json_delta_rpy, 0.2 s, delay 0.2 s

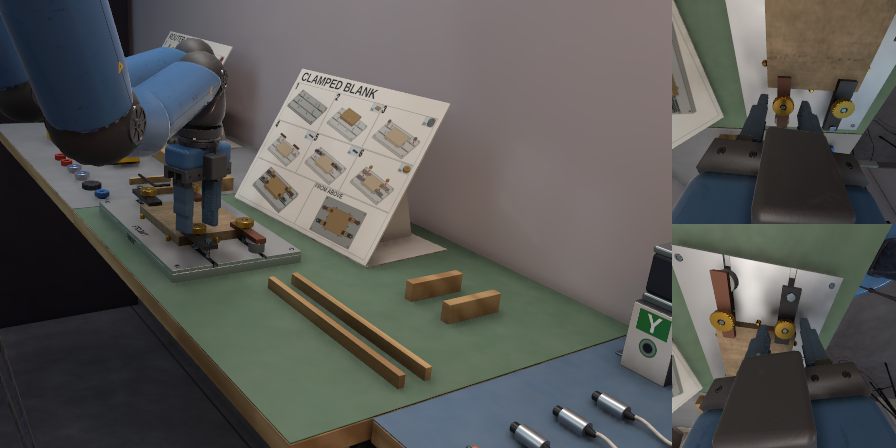R 424 147 66, 0 0 -100, -94 -34 -1, 44. L 508 362 65, 0 0 -100, -99 14 0, 44. Base. Camera -15 -838 429, 55 77 -31, 83 -56 8

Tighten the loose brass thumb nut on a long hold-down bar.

{"right": {"position": {"x": -12.8, "y": -16.4, "z": 18.2}}, "left": {"position": {"x": -12.7, "y": 16.4, "z": 19.0}}}
